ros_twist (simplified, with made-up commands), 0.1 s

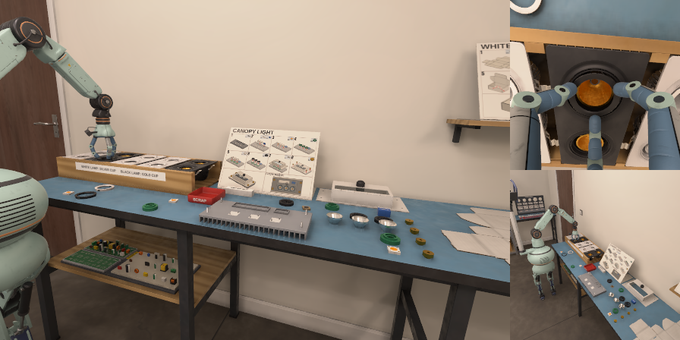R -40 -531 913, 0 0 -100, 89 -45 0, 56, tips 0 -36 146, 31 18 146, -31 18 146. Base. Camera -1104 465 1150, 29 -93 -22, -95 -30 3

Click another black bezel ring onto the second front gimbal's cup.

twist: {linear: {x: -0.001, y: 0.000, z: -0.036}, angular: {x: 0.00, y: 0.00, z: 0.00}}
gripper: {position: 0.041}
thumb: {thumb_x: 0.000, thumb_y: 0.000, thumb_z: 0.000}
index: {index_x: 0.000, index_y: 0.000, index_z: 0.000}
middle: {middle_x: 0.000, middle_y: 0.000, middle_z: 0.000}
cmd_vel: {linear: {x: 0.000, y: 0.000}, angular: {z: 0.00}}
